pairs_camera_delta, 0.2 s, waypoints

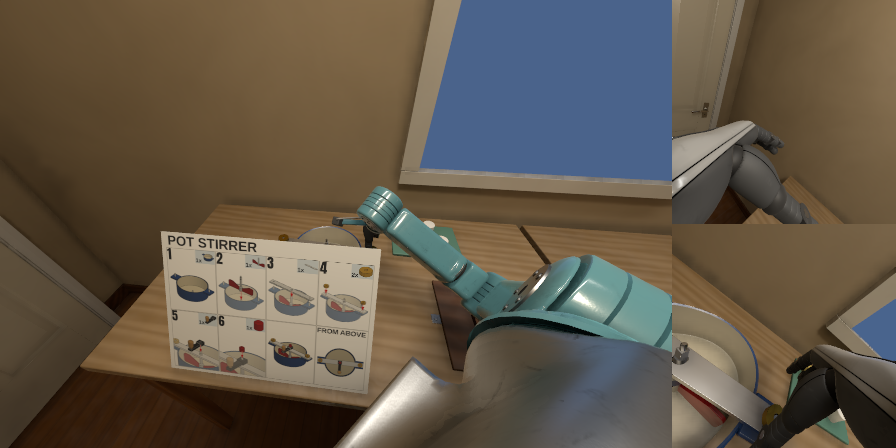R 100 54 656, 0 76 64, 29 -62 73, 72, tips 16 -13 123, 15 106 124, 6 44 74. L -431 -92 157, 56 -11 82, 77 44 -47, 96, tips 15 12 123, 21 -106 124, 4 -106 125. Base. Head -40 40. Camera 554, 0 -76 -64

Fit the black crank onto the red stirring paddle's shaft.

R: position x=+2 y=-9 z=-8 rotation rx=+0.3 ry=-0.3 rz=-0.6 grip=-5 thumb thumb_x=+0 thumb_y=+4 thumb_z=+2 index index_x=+0 index_y=-3 index_z=+1 middle middle_x=+0 middle_y=+0 middle_z=+0 | L: position x=+1 y=+0 z=+0 rotation rx=+0.0 ry=+0.0 rz=-0.2 | base forward=+0 left=+0 turn_left=+0.0 | head pan=+0.1 tilt=-0.2
